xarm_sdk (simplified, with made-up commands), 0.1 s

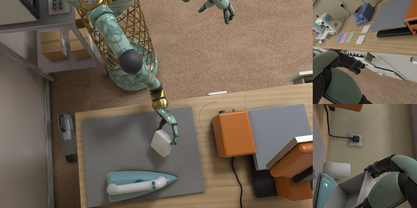R 455 -478 961, 13 -89 -44, 86 -12 50, 77, tips 13 -5 105, 18 87 105, 4 82 106. L 446 -48 1163, 0 0 -100, -100 0 0, 81, tips 13 10 103, 18 -89 104, 3 -89 105. Camera 447 -537 1889, -8 18 -98, 92 40 0
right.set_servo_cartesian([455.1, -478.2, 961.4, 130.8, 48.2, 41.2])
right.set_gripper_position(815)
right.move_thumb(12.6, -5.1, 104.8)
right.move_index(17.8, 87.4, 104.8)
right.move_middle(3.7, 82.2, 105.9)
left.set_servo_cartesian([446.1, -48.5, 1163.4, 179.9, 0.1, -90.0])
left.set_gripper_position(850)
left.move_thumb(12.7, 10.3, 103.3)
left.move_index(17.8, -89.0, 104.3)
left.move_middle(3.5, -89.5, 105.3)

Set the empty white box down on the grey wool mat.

right.set_servo_cartesian([449.1, -477.7, 964.2, 129.9, 38.8, 39.6])
right.set_gripper_position(656)
right.move_thumb(12.5, 5.0, 106.8)
right.move_index(17.6, 83.3, 106.1)
right.move_middle(4.1, 73.8, 105.8)
left.set_servo_cartesian([446.1, -48.6, 1163.6, 180.0, 0.0, -90.0])
